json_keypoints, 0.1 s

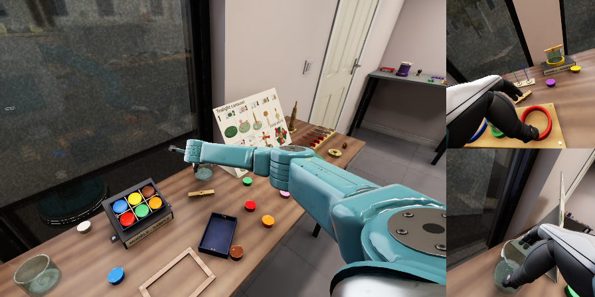R 657 -460 922, 37 -6 -93, 30 -94 18, 73, tips 16 3 126, 21 91 126, 4 91 125. L 351 425 954, 24 -26 -94, -90 -41 -11, 73, tips 15 -3 124, 21 -91 126, 4 -91 125. Base. Head -44 33. Camera 120 -62 1419, 60 -58 -55, -69 -72 0
{"right": {"points": [611.8, -452.0, 1032.7, 642.6, -415.9, 913.0, 670.4, -503.4, 930.2], "thumb": [15.6, 2.6, 125.5], "index": [21.0, 91.1, 125.7], "middle": [3.8, 90.8, 125.2]}, "left": {"points": [322.4, 456.8, 1065.9, 308.5, 405.8, 948.5, 392.8, 444.2, 958.9], "thumb": [15.0, -2.6, 124.1], "index": [21.4, -91.1, 125.6], "middle": [3.7, -90.6, 125.0]}, "base": [0.0, 0.0, 0.000], "head": [-0.766, 0.577]}

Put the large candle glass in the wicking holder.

{"right": {"points": [611.0, -451.1, 1046.7, 644.1, -422.2, 928.3, 667.5, -495.8, 943.0], "thumb": [16.5, 26.4, 124.6], "index": [20.2, 75.2, 125.7], "middle": [4.1, 82.7, 124.4]}, "left": {"points": [322.4, 456.8, 1070.9, 308.2, 405.6, 953.5, 393.1, 444.3, 963.9], "thumb": [15.1, -2.1, 124.5], "index": [21.3, -90.2, 124.8], "middle": [3.7, -90.8, 125.0]}, "base": [-0.1, 0.2, 0.000], "head": [-0.764, 0.577]}
